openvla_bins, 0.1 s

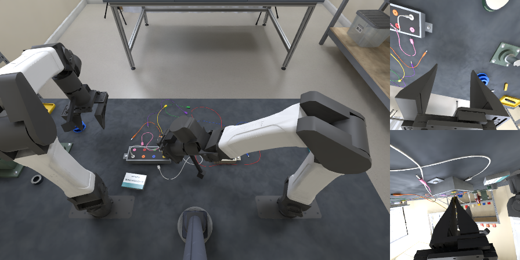R -103 87 659, -77 9 63, -37 74 -56, 5. L -360 -11 648, 5 58 81, -100 6 2, 75. Head 0 54. Camera 635, 0 -58 -81

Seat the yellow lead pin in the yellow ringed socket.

128 128 128 128 128 128 11 128 128 128 128 128 128 255 128 128
